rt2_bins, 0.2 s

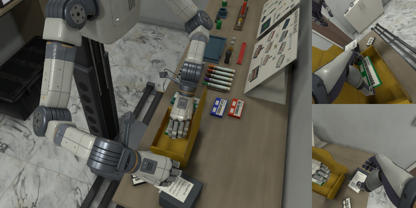R 519 -398 259, -9 52 -85, 98 17 0, 50, tips 15 15 124, 21 79 125, 4 79 125, -12 80 122, -27 82 109. L 439 -148 106, 1 0 -100, -18 98 0, 96, tips 15 16 121, 21 -98 125, 4 -99 125, -13 -92 121, -28 -94 107. Base. Camera 720 -780 986, -34 58 -74, 86 51 0

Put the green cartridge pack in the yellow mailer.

0 128 128 128 128 128 128 122 128 128 128 128 128 128 128 128 128 128 128 128 128 128 128 128 127 106 128 128 128 31 128 128 128 128 128 128 128 128 128 128 128 128 128 128 128 128 128 128
